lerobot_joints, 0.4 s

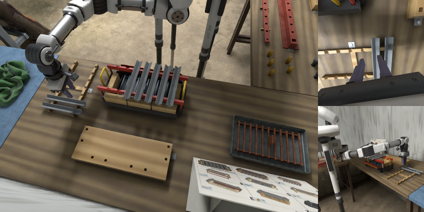R joints 66 102 -89 75 -78 94 -101, 773 -284 94, 0 1 -100, 94 35 0, 33. Torso joints 514. Base. Camera 1013 267 770, -42 -22 -88, -41 91 -3
{"j1.pos": 66.4, "j2.pos": 101.6, "j3.pos": -89.3, "j4.pos": 75.2, "j5.pos": -78.5, "j6.pos": 93.7, "j7.pos": -101.4, "grip.pos": 30, "t1.pos": 514.1, "forward.pos": 0.0, "left.pos": 0.0, "turn_left.pos": 0.0}

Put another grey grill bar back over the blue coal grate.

{"j1.pos": 63.0, "j2.pos": 97.3, "j3.pos": -93.3, "j4.pos": 66.9, "j5.pos": -81.9, "j6.pos": 89.6, "j7.pos": -97.7, "grip.pos": 30, "t1.pos": 514.1, "forward.pos": 0.0, "left.pos": 0.0, "turn_left.pos": 0.0}
